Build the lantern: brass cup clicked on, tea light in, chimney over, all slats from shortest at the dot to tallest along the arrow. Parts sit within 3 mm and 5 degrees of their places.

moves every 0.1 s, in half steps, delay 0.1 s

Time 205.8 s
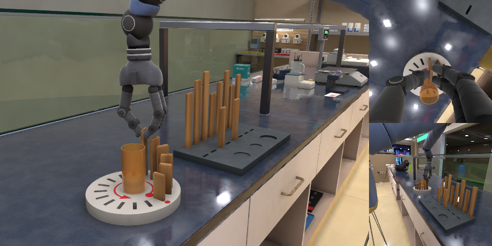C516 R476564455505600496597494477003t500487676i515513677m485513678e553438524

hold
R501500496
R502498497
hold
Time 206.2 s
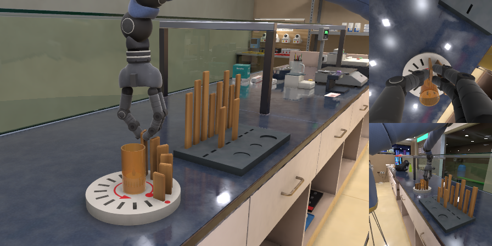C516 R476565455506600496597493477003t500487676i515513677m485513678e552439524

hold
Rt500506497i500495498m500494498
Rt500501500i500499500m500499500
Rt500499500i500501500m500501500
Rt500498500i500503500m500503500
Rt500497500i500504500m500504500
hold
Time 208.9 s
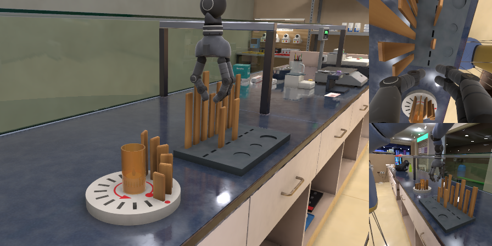C516 R526550504503600497585496448022t500477677i515521678m485521678e604429573

R534514548501510498500e544518535
R519520525
R507516507
R501506498
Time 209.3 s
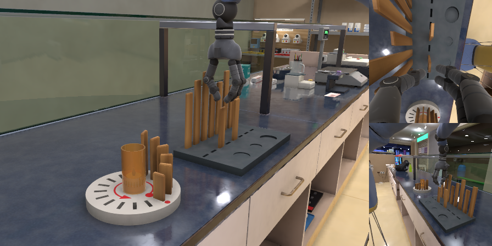C516 R535553516504600496581495442022t500477677i515521678m485521678e614432580

hold
hold
hold
hold
hold
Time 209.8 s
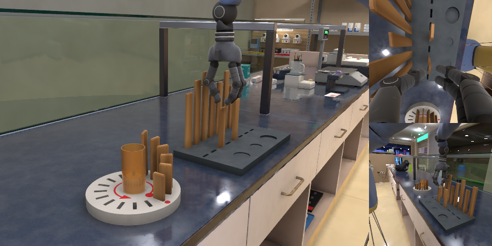C516 R535554516504600497581495442022t500477677i515521678m485521678e614433580

R500510497t500501500i500499500m500499500
R500522497t500503500i500497500m500497500
R500528497t500504499i500498500m500497499
R501530498t500503500i500498500m500498500
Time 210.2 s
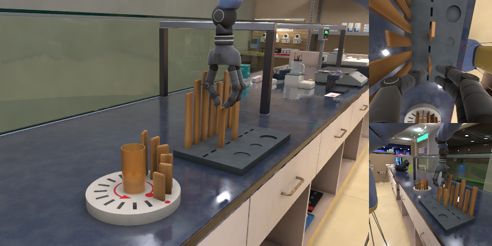C516 R535558516504600497581495442019t500478677i515520678m485520678e613435581

R501522498t500504499i500498500m500497499
R501512498t500499500i500501500m500500501
R502504497t500499500i500499500m500499500
Rm500501500
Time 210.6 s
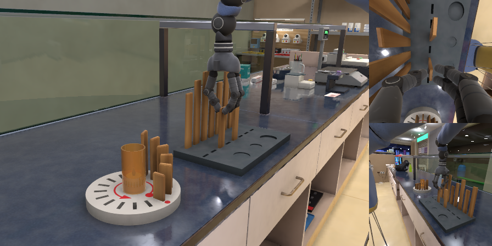C516 R535562516504600497581495442015t500481676i515519678m485518678e611438582

Ri500499500
Rt500504500i500497500m500495500
Ri500496500m500495500
Rt500504500i500496500m500495500
Rt500504500i500496500m500495500
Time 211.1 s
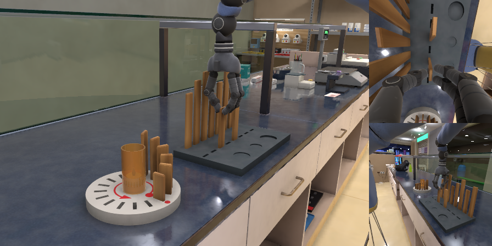C516 R535563516504600497581495442011t500483676i515516678m485515678e611438582

Rt500504500i500496500m500495500
Rt500499500i500496500m500499500
Rt500502499i500499500m500498499
Rt500506497i500497498m500495497
Rt500512495i500494497m500492496
Rt500512495i500493497m500491497
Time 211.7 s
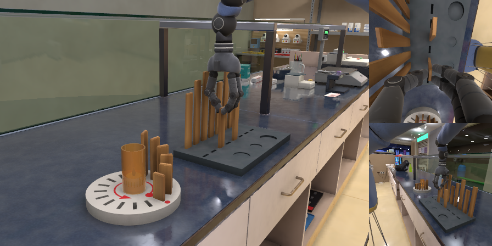C516 R535563516504600497581495442004t500485676i515512678m485511678e611438582

R500496497i500493497m500491497
R500486497
R501474496e509486497
R501460496500502500500e513478495
R499450494500504500500e515480496
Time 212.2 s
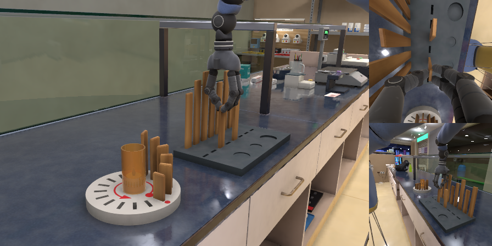C516 R535560516504600497581495442003t500486676i515512677m485511678e612436581

R490454483500514500500e501484491
R482468470500526500500e485492487
R475476463501534498500e474494484
R473480462500536500500e473498483
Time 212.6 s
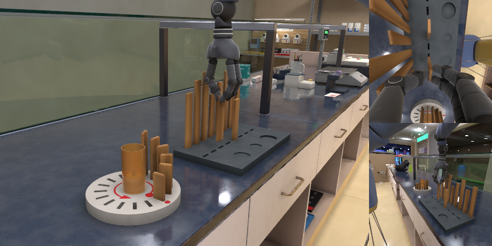C516 R532551513503600496574495433003t500486676i515512677m485511678e612432579

R472482463500536500500e473502486
R471486465500538500500e470504487
R468490465500538500500e467506484
R466494464500536500500e465508483
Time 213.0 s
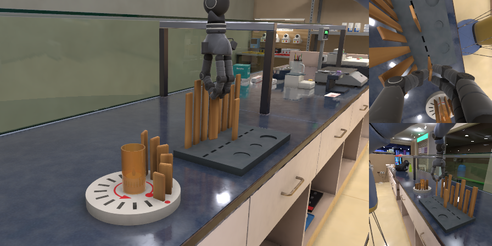C516 R526548505503600496552495415003t500486676i515512677m485511678e605431574

R462496466500536500500e466510486
R461496468499536502500e464512485
R460496470499538502500e467512484
R460498470500538500500
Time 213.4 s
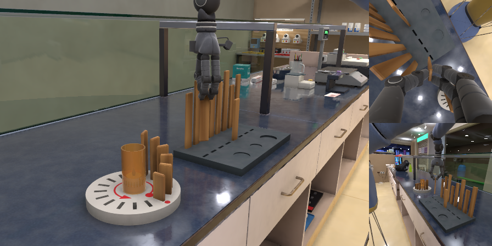C516 R517547498501600495526495404003t500486676i515512677m485511678e597432570

R459498469500536500500
R459498469499536502500
R459498469499536502500
R459500469500536500500
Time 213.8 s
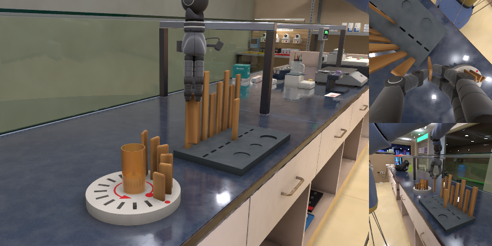C516 R508547492500600495497495400003t500486676i515512677m485511678e589434565

R459498469502536501500e462510474
R459498469502536501500e465508473
R459500471500538500500e466512476
R459500471499538502500e470498467
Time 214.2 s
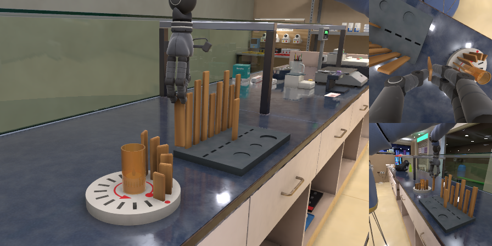C516 R498547486499600495469495405003t500486676i515512677m485511678e580436559

R457498470500536503500e473482459
R460498467502536501500e469492461
R460498467500536500500e466510469
R460500470499536502500e467520474
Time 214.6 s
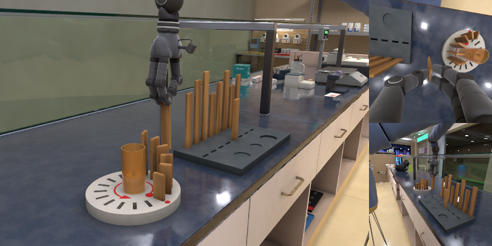C516 R488548479498600496443496418003t500486676i515512677m485511678e573434550

R459500471499536502500e468518473
R461498468500536500500
R462498464502538501500
R466500462500538503500e470502459
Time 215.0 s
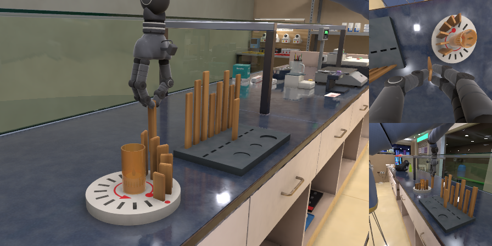C516 R479548473497600497423496437003t500486676i515512677m485511678e565437543

R470502462499536502500e476488454
R474500457500536500500e474498457
R480504452500536500500e469516461
R484508453500534500500
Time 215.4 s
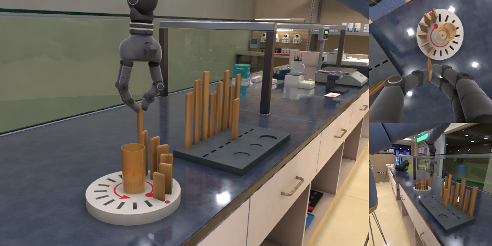C516 R472549465496600498408496462003t500486676i515512677m485511678e559436533

R491514460500528503500
R496520471500520503500
R500520483
R500516493500502500500
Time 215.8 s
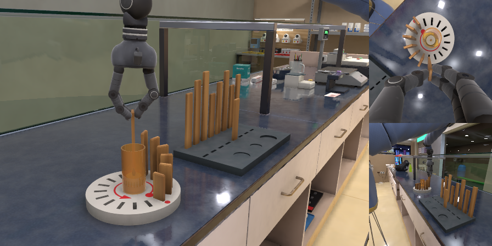C516 R469553457495600499402495483003t500486676i515512677m485511678e554441527

R502508497
hold
hold
hold
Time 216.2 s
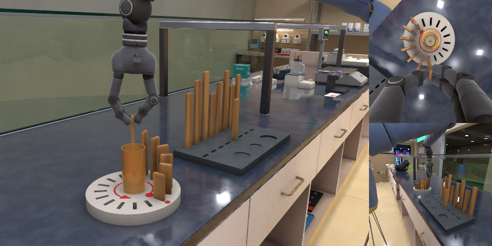C516 R469555456495600499401495484003t500486676i515512677m485511678e553442527

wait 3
R500500497500498500500
R500504497500496500500
R498508496500496500500
R500508497
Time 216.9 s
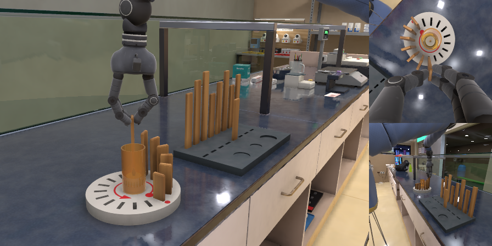C516 R469556456495600499402495482003t500486676i515512677m485511678e553443527

R500508497
R501508498
R502508497
R501508496
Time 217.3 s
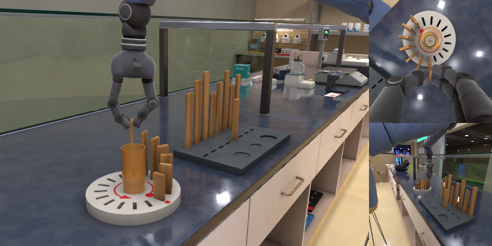C516 R469558456495600499402495481003t500486676i515512677m485511678e552444528

R501508496503500500500
R501508496
R500508493e492502490
R502508494502500501500
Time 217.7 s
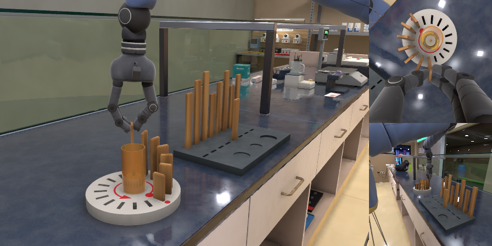C516 R469560456495600500402496481003t500486676i515512677m485511678e551445527

R502506494
R502506497
R501504498
hold
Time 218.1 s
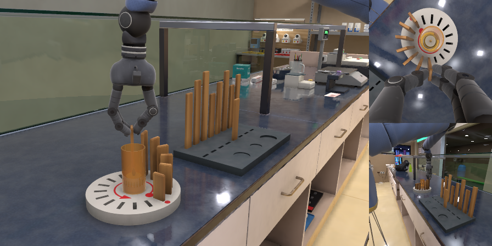C516 R469562455495600501402495481003t500486676i515512677m485511678e550445526

hold
Rt500507497i500495498m500494497
Rt500502500i500499500m500499500
Rt500499500i500501500m500501500
Rt500497500i500502500m500502500
Rt500497500i500503500m500503500
hold
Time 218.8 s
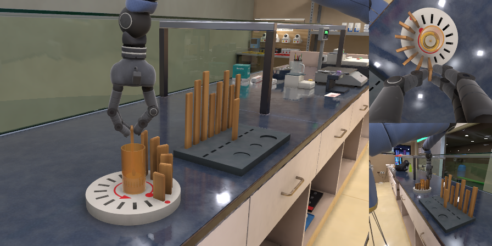C516 R469563455495600500402495481007t500484676i515514678m485513678e550446526

Rt500499500m500503500
Ri500501500m500503500
R501492498t500499500i500501500
R500480497i500501500
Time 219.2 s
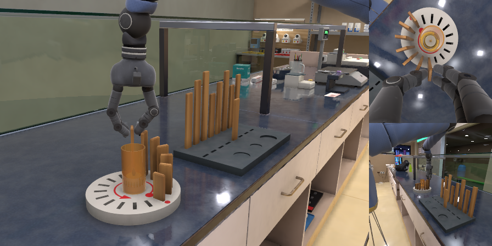C516 R469562455495600500402495481011t500482676i515516678m485516678e550446526

R501466498500498500500t500495500i500505500m500505500
R509456504500494500500
R519454511501486498500
R533464526501476498500e530468523
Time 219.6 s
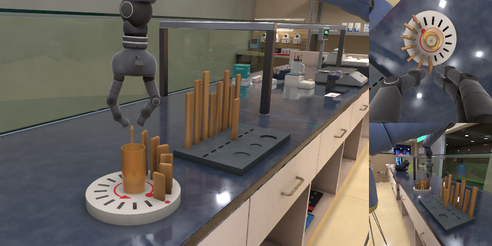C516 R471554457495600500403495476020t500478676i515520678m485521678e554440527

R542478537502468501500
R549486542500464500500i500501500
R549488542500462500500
R547490540500462500500
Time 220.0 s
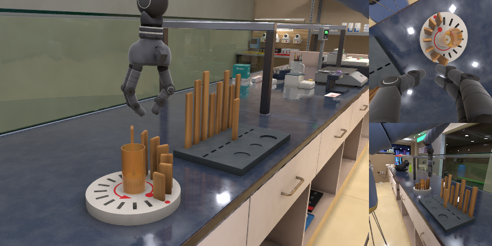C516 R480551465495600499411495454021t500477676i515521678m485521678e561436535

R549492539501464498500e539484542
R549494539501464498500e541484539
R547494540501464498500e542488541
R547492540500464497500e543490543
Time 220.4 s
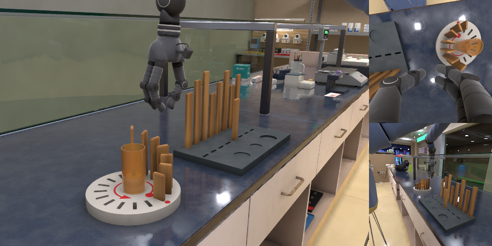C516 R490550474495600498428495431022t500477676i515522678m485521678e571431545

R547492540500464497500e545490541
R550494540501464498500e546490539
R549492539500464500500e546490539
R549494539500464500500e547492538
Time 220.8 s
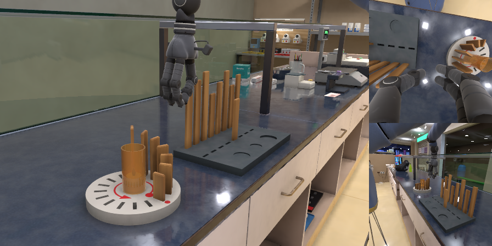C516 R501548484496600497450495413022t500477676i515522678m485521678e582428554

R547494540501464498500
R547494540501462498500
R547492540501462498500
R547494540501464498500e547492530
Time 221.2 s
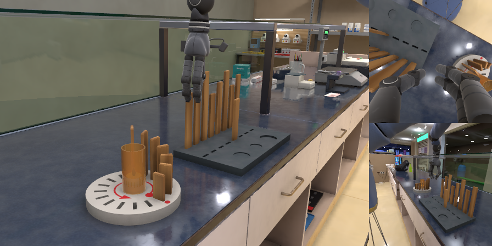C516 R512547493497600495478495403022t500477676i515522678m485521678e593426563

R547494540501464498500e548492529
R549494539501464498500e549494527
R549494539501464498500e549496527
R546492539501464498500e549496527
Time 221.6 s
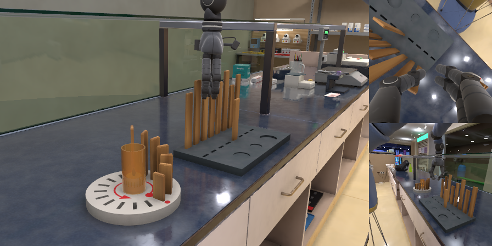C516 R523547503499600495506495400022t500477676i515522678m485521678e605424569

R547494540501464498500e549496524
R545494541501464498500e548496522
R545494541501464498500e550500523
R542496544501464498500e548502522
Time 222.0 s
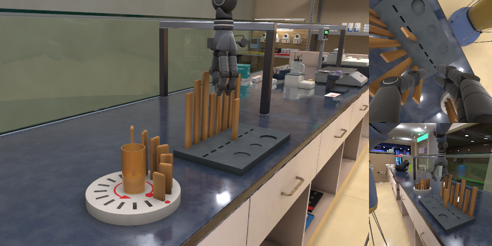C516 R533546513501600495534495406022t500477676i515522678m485521678e616422575

R540496545501462498500e547500520
R538498544501462498500e544502521
R535500544500464500500e543504518
R533502547502464501500
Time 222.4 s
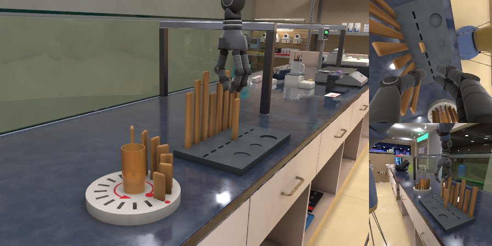C516 R542546523503600495559495420022t500477676i515522678m485521678e627422579

R528504547503464500500
R528510544501466498500
R524518536501472498500e525532527
R514520522503484500500e509542528
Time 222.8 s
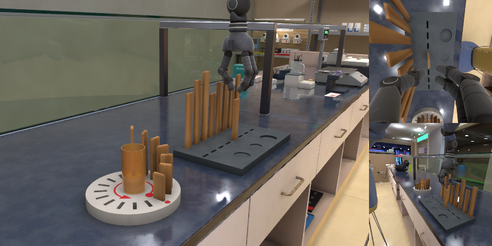C516 R548548534504600496578494438022t500477676i515522678m485521678e636424583

R504516505502494501500e499534519
R501508498
R501500496
hold
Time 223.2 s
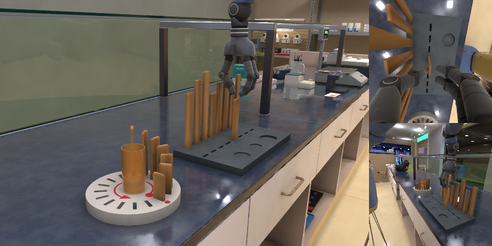C516 R549551536504600497581495442022t500477676i515522678m485521678e638430587

hold
hold
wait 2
R500510497t500501500i500499500m500498500
R498522496t500504499i500497499m500496499
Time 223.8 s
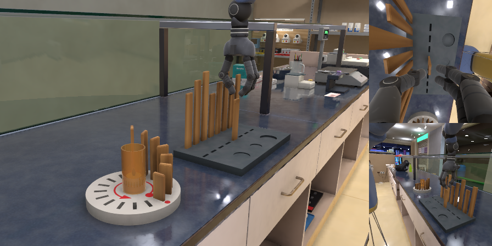C516 R549552536504600497581495442022t500477676i515522678m485521678e638430587

R498528496t500501500i500499500m500499500
R500530497t500504499i500497499m500497499
R502522497t500501501i500498501m500499501
R502512497t500502500i500499500m500498500
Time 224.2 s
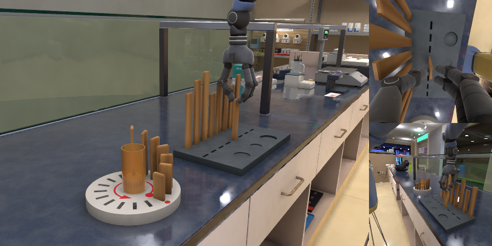C516 R549558536504600497581495442016t500480676i515520677m485519678e635433588

Rt500505498i500496499m500495498
Rt500499500i500499500m500499500
Rt500502501i500497501m500496501
Rt500501502i500497501m500498501
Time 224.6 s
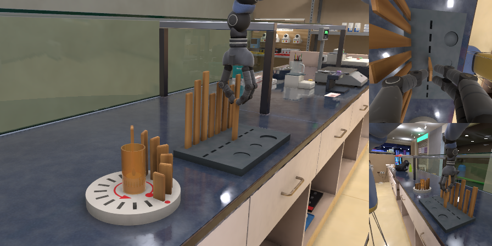C516 R549559536504600497581495442011t500483675i515517677m485516677e635435589

Rt500503501i500496500m500495500
Rt500505500i500495500m500494500
Rt500505500i500495500
Rt500501500i500495500m500500499
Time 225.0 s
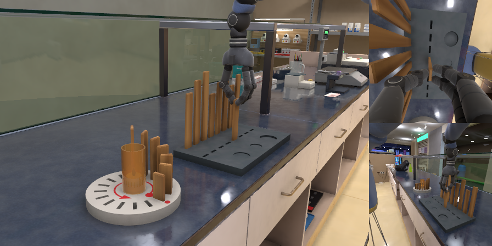C516 R549559536504600497581495442005t500485677i515513678m485512679e635435589

Rt500504498i500498499m500497498
Rt500508496i500495497m500493497
Rt500513494i500493496m500490496
Ri500492496m500490496
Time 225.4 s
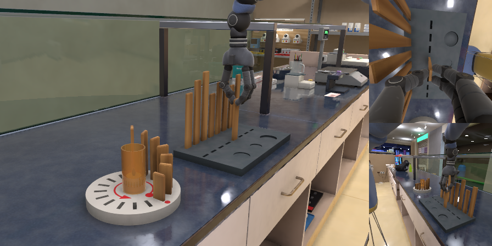C516 R549560536504600497581495442004t500486677i515512678m485512678e635435589

hold
R501488496
R501476496
R501460496e510480492
R499448492501504498500
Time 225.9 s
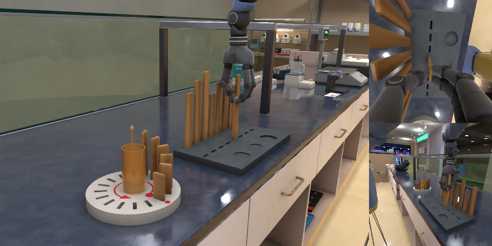C516 R549557536504600497581495442003t500486676i515512678m485511678e635434588

R489448478501512498500
R477460460500520500500
R465466446500528500500
R457470439498534499500e452484474
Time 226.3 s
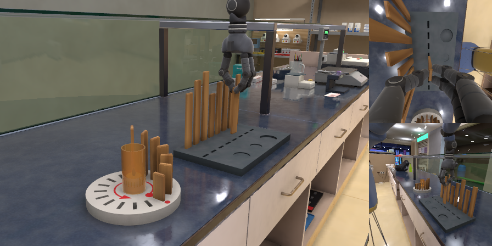C516 R546547531503600497576495435003t500486676i515512678m485511678e634428585

R453476438500536500500e449486472
R450480438500536500500e445494474
R444484441499536502500e442498474
R438488445499536502500e440502475
